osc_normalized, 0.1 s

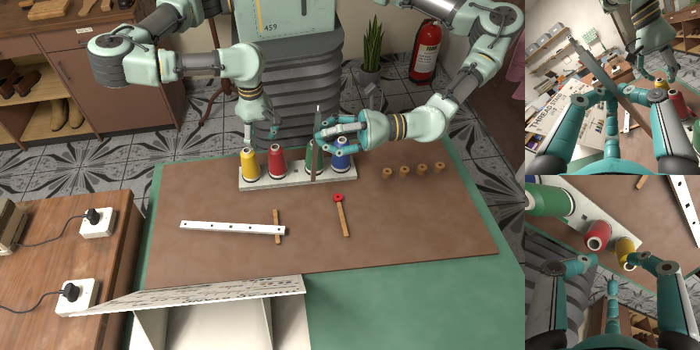R 350 -111 183, -1 0 -100, 7 -100 0, 49, tips 0 -33 146, 28 16 147, -28 16 147. L 477 35 287, -3 -100 1, -100 3 0, 5, tips 0 16 145, 2 -6 145, -8 -5 143. Base. Camera 1073 -63 878, -64 -5 -76, 6 99 -12

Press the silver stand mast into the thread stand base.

[0.000, 0.000, 0.000, 0.000, 0.000, 0.000, 0.31, 0.000, 0.000, 0.000, 0.000, 0.000, 0.000, 0.000, 0.000, 0.000, -0.039, -0.057, -0.045, 0.003, -0.004, 0.006, 0.67, 0.000, 0.000, 0.000, 0.000, 0.000, 0.000, 0.000, 0.000, 0.000, 0.000, 0.000, 0.000]
